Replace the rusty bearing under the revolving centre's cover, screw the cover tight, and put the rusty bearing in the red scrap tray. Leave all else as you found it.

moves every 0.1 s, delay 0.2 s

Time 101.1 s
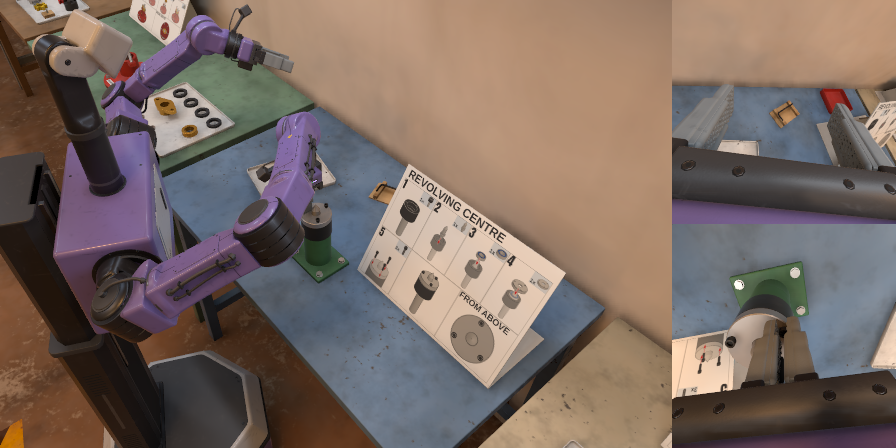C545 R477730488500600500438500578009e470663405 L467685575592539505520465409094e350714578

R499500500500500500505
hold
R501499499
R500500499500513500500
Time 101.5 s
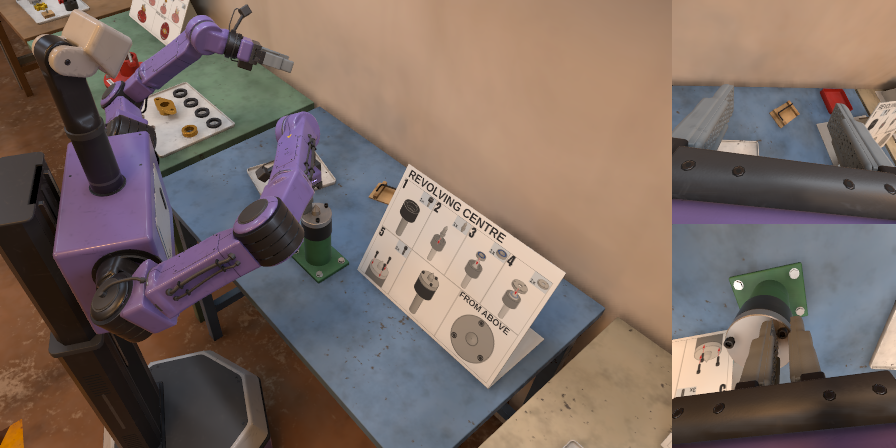C545 R477730488500600500438500578014e470663405 L466685575592539505520465409094e350714578

R498500499500535500500
R497500499500556500500e498496501
R498500500500567500500
R499500501500570500500
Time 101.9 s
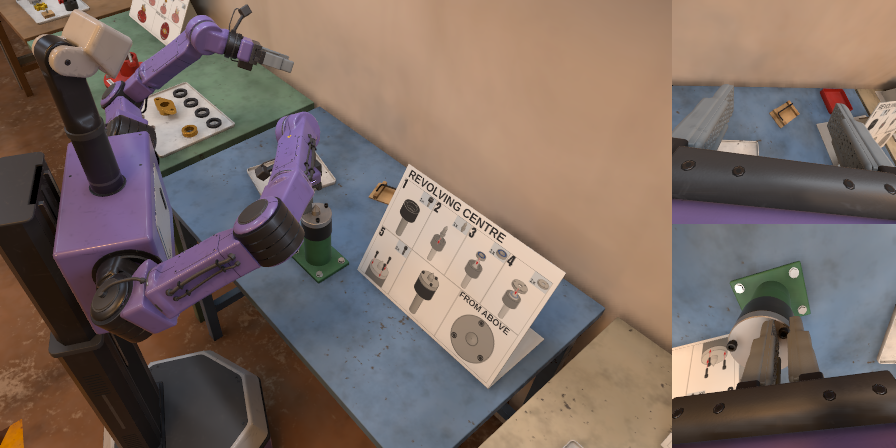C545 R477730488500600500449500586014e470663405 L467685575592539505520465409094e350714578

R500500502500571500500
R501500502500571500500
R501500502500570500500
R501500501500570500500
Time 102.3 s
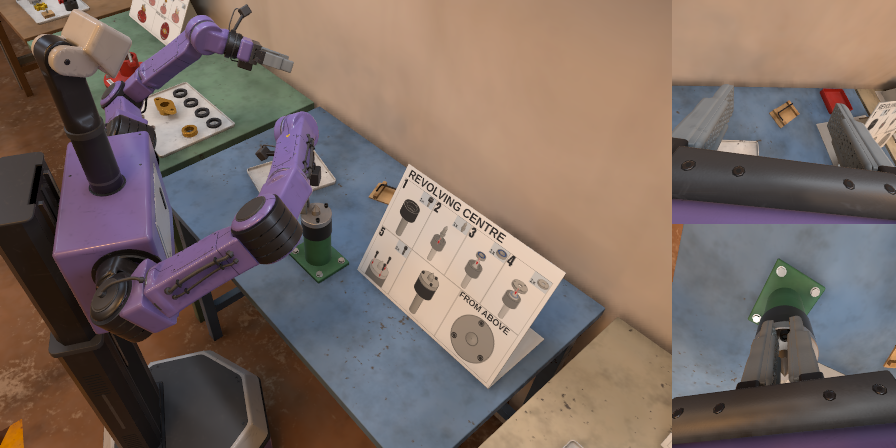C545 R476730488500600500529500596014e470662405 L467685575592539505520465409094e350714578

R502500500501570500500e498497501
R502500499501570500500
R502500498500570500500
R500499497500570500500
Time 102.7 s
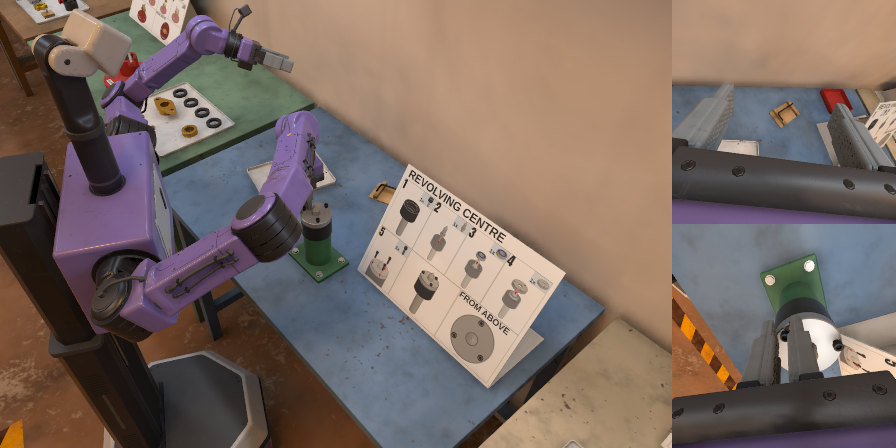C545 R477730488500600500591500542014e470662406 L467685575592539505520465409094e350714578

R499499496500570500500
R498500497500570500500
R498500498500570500500
R498500500500570500500
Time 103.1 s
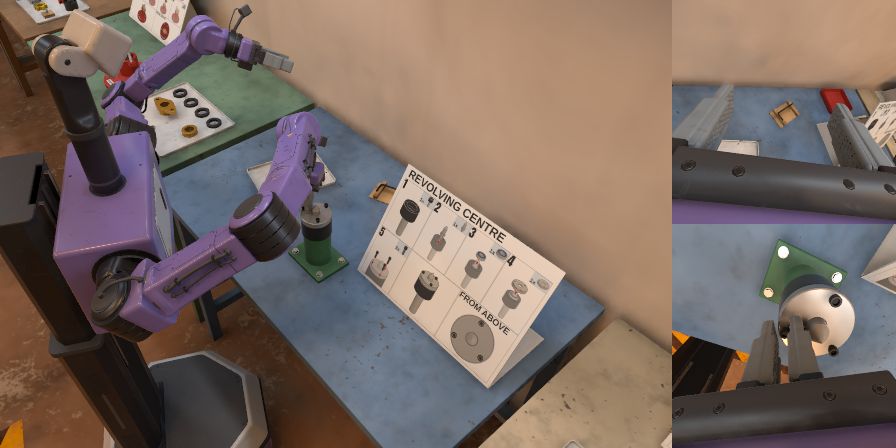C545 R477730488500600500592500460014e469661405 L467685575592539505520465409094e350714578

R498500501500570500500e496495503
R499500502499570500500
R500500502499570500500
R501500502500570500500
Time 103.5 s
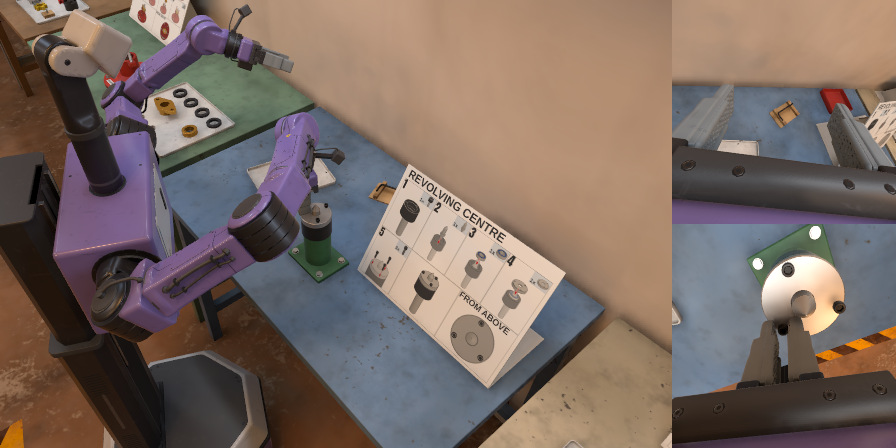C545 R477730487500600500531500405014e468660405 L467685575592539505520465409094e350714578

R501500502500570500500
R501500501500571500500
R501500501500571500500
R501500500500570500500
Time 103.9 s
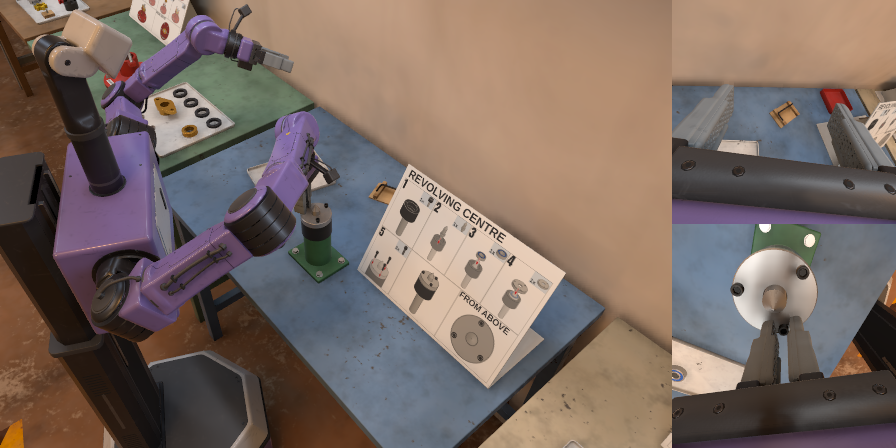C545 R477730488500600500449500414014e467659406 L467685575592539505520465409094e350714578

R502499498500570500500e495493500
R502499497500557500500
R501500497500535500500
hold
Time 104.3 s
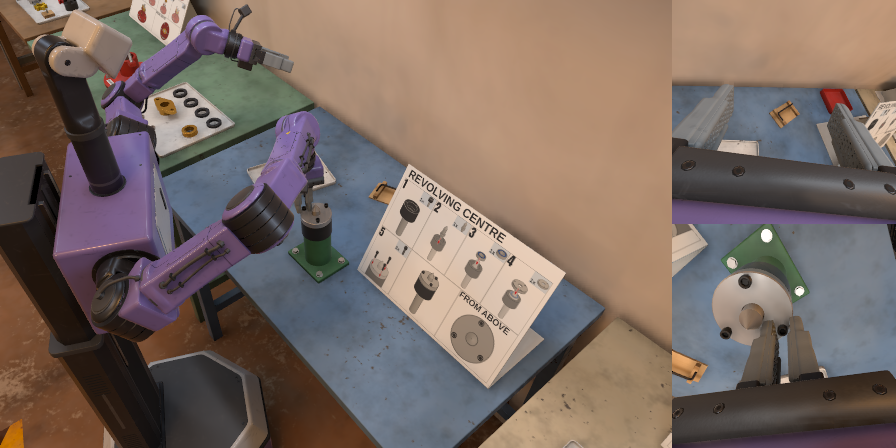C545 R477730488500600500402500481014e466657407 L467685575592539505520465409094e350714578

hold
R500500500500500500500
hold
hold
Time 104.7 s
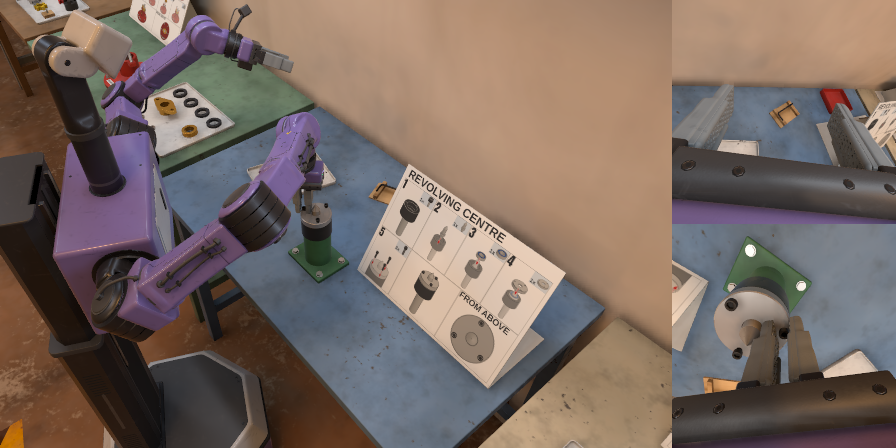C545 R477730487500600500401500512014e465656407 L467685575592539505520465409094e350714578

R500499500500500500486
hold
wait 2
R500499500500487500500
R500499500500465500500
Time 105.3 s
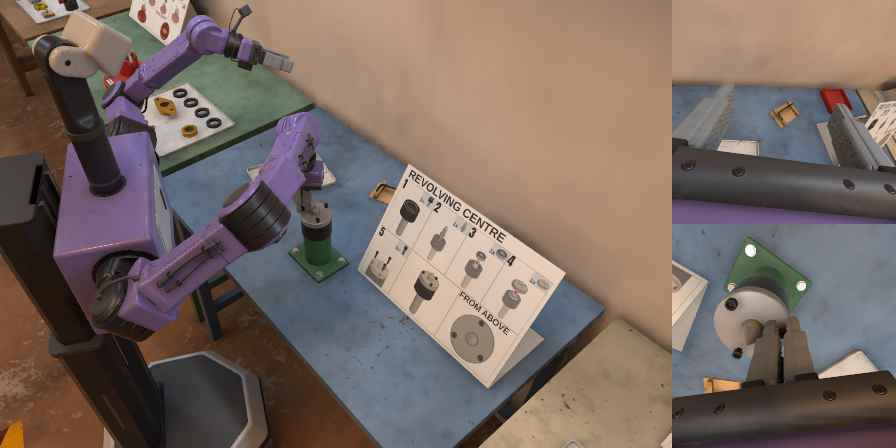C545 R477730488500600500401500512008e465656407 L467685575592539505520465409094e350714578

R500499500500444500500
R500499500500433500500
R500499500500430500500
R499499500500430500500
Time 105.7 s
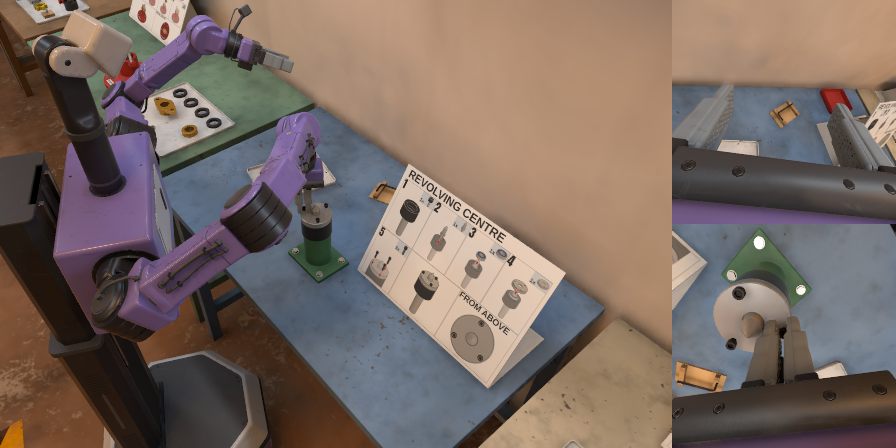C545 R477730488500600500402500479008e466657406 L467685575592539505520465409094e350714578

R499499500500430500500
R499499500500430500500
R499499500500430500500
R499499500500430501500
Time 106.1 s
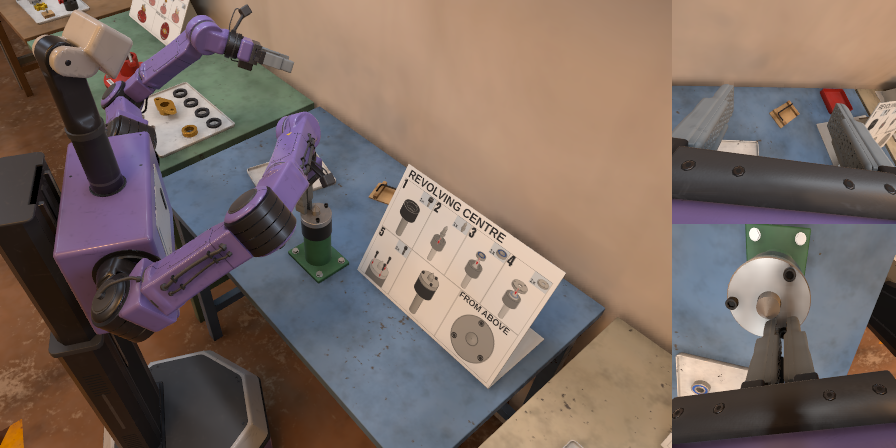C545 R477730488500600500451500413008e467659406 L467685575592539505520465409094e350714578

R499499500500430501500
R499499500500430501500e501501499
R499499500501430500500
R499499500501430500500
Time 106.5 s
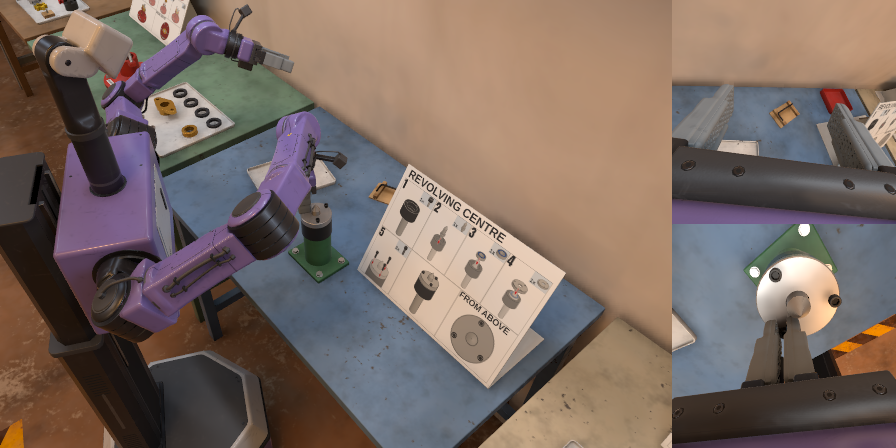C545 R477730488500600500532500405008e468660406 L467685575592539505520465409094e350714578

R499499500500429500500
R499499500500429500500
R500499500500430500500
R500499500500430501500
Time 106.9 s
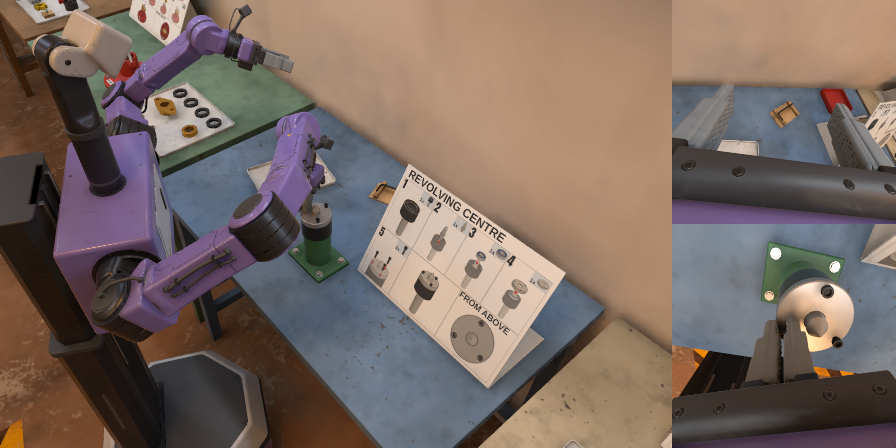C545 R477730488500600500592500461008e469661405 L467685575592539505520465409094e350714578

R500499500500430501500
R500499500500430500500
R500499500501430500500
R500499500500430500500
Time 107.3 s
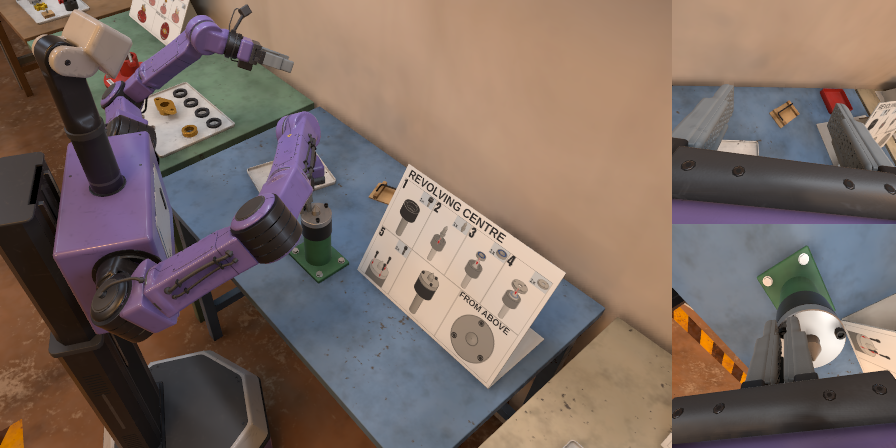C545 R477730488500600500590500544008e470662405 L467685575592539505520465409094e350714578

R500499500500430500500
R500499500500430500500
R500499500500430500500e499498500
R500499500500430500500
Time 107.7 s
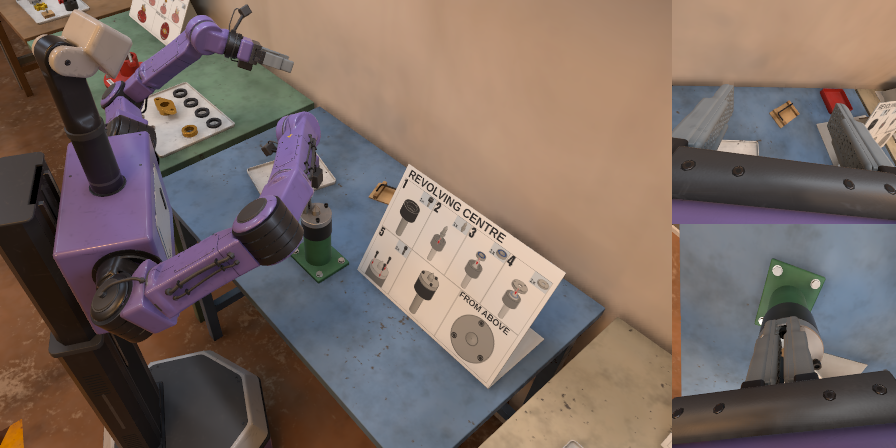C545 R477730488500600500527500596008e470663405 L467685575592539505520465409094e350714578

R500499500500442500500
R500499500500465500500
R500499500500486500500
hold
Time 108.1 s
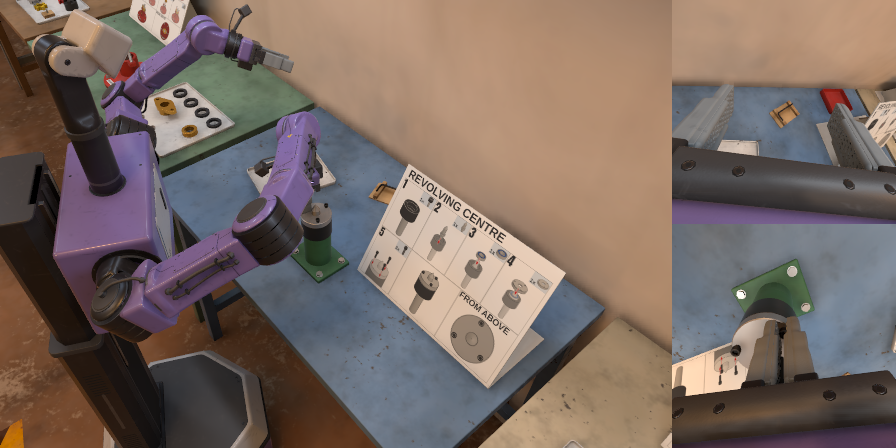C545 R477730488500600500448500585008e470662405 L467685575592539505520465409094e350714578

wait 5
R500498500
hold
hold
R500498500500500500510
R500498500500500500505
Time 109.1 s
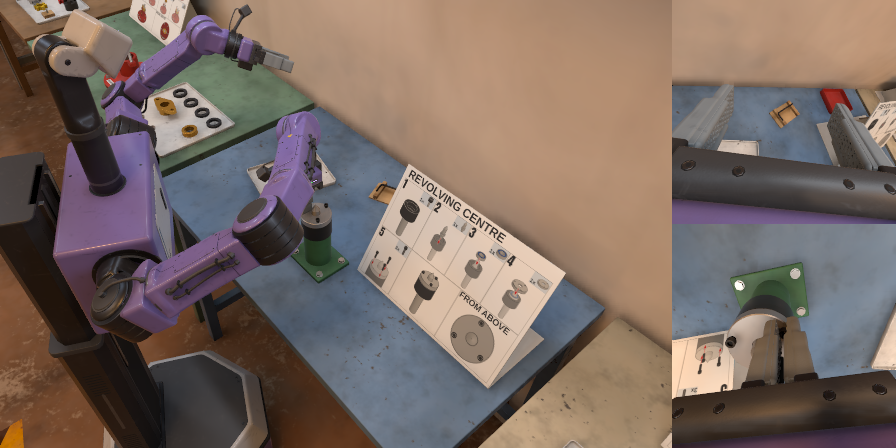C545 R477730488500600500438500578008e470663405 L467685575592539505520465409094e350714578

hold
hold
R499501499500512500500
R497501499500535500500
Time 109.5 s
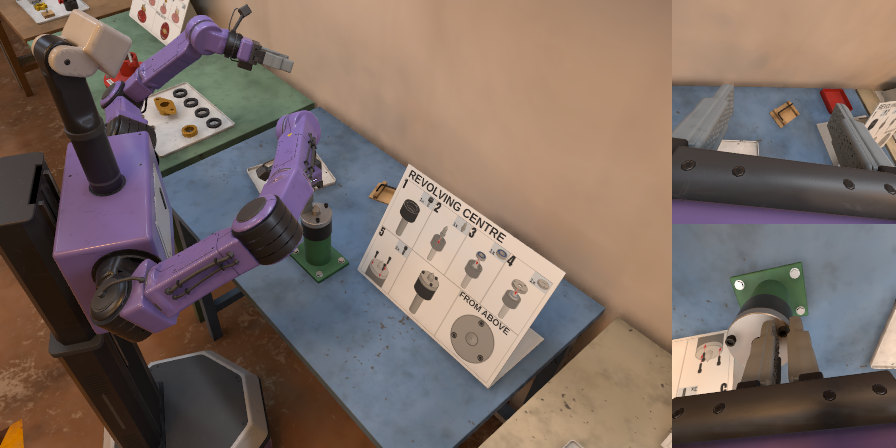C545 R477729488500600500438500578013e470662405 L467685575592539505520465409094e350714578

R497501499500556500500
R498500500500568500500
R499500501500570500500
R500500502500570500500
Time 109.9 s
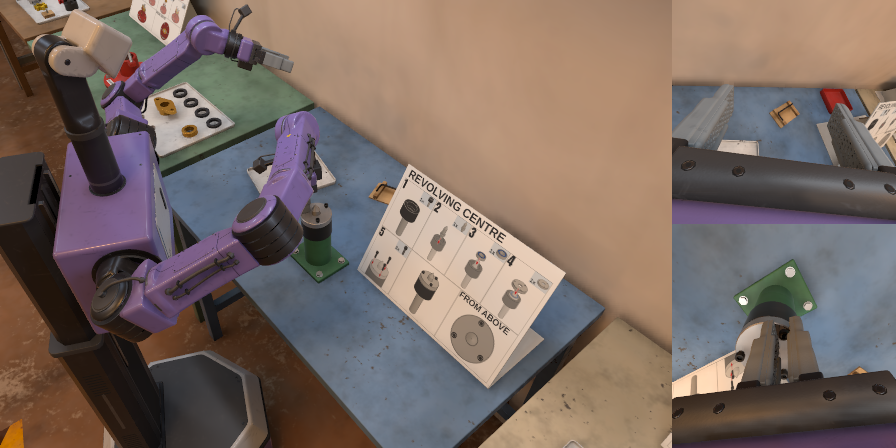C545 R477730487500600500476500597013e470662405 L467685575592539505520465409094e350714578

R500500502500570500500e498497502
R501500501500570500500
R501500501500571500500
R502500500500571500500
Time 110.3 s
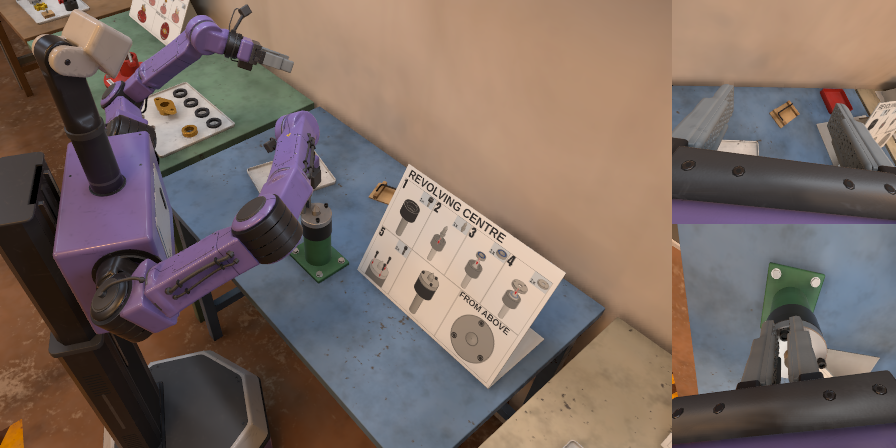C545 R477730488500600500557500582013e470662405 L467685575592539505520465409094e350714578

R502500500500571500500
R502499498500570500500
R501499497500570500500
R499499496500570500500e497494497
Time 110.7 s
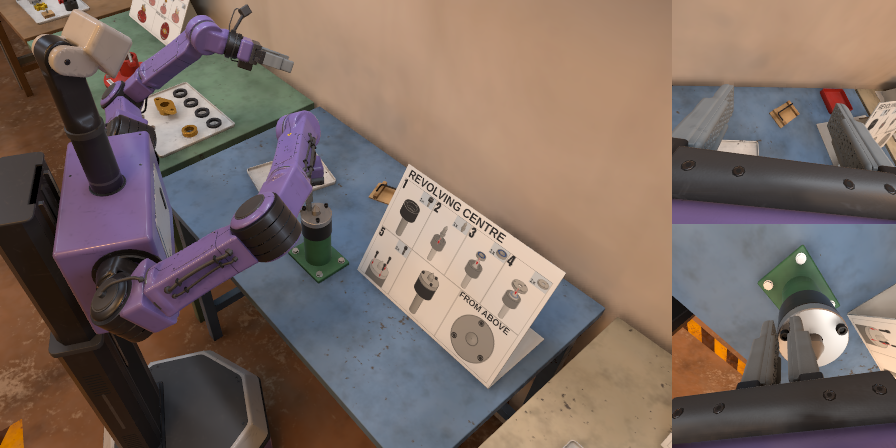C545 R477730488500600500599500511013e469662406 L467685575592539505520465409094e350714578

R498500497500570500500
R497500498500570500500
R498500500499570500500
R499500501499571500500
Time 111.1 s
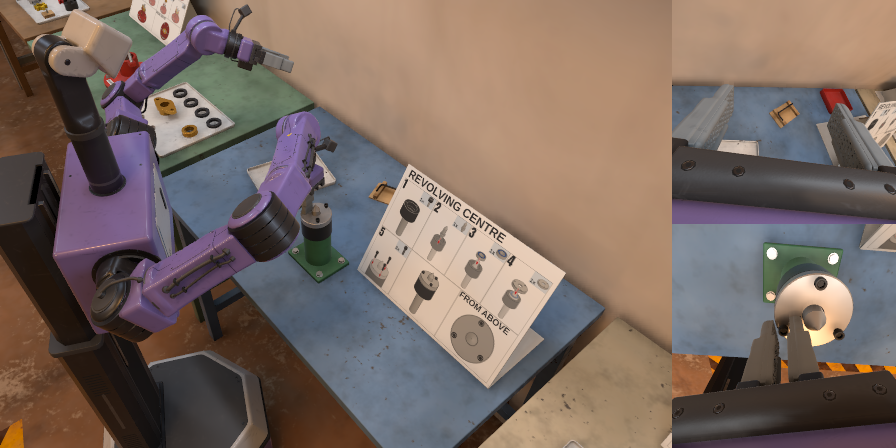C545 R477730487500600500574501433013e469660405 L467685575592539505520465409094e350714578

R500500502499571500500
R499500502500570500500
R500500501500570500500
R500500501500570500500
